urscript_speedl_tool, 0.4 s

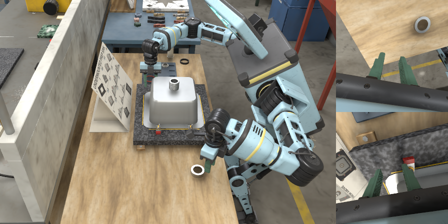R -61 996 1446, 0 98 -20, 100 0 3, 42. L 181 886 781, 0 100 0, 50 0 87, 31. Base. Camera 1076, 2 63 77, 100 -3 0

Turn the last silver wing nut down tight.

speedl(in_tool([0.001, 0.059, 0.001, 0.00, 0.00, 0.00]), a=5) # right
rq_move(156) # right
speedl(in_tool([0.000, 0.000, 0.000, 0.00, 0.00, 0.00]), a=5) # left
rq_move(183) # left
set_base([0.000, 0.000, 0.000])
